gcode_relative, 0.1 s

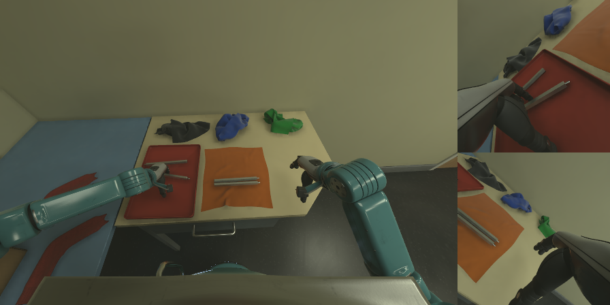R 382 -223 953, 0 0 -100, 100 0 0, 96, tips 15 -12 123, 21 106 124, 4 106 125. L 449 256 819, -1 0 -100, -100 -9 1, 63, tips 15 6 124, 15 -100 125, 6 -44 74. Base. Head 0 52. Camera 121 0 1428, 62 0 -78, 0 -100 0

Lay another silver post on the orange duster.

T2 G91 G1 X0.4 Y-0.1 Z0.0 A0.0 B0.0 C0.0 S61.3
T2 M100 (thumb) 0.0 -3.0 0.0
T2 M100 (index) 0.0 3.6 -0.1
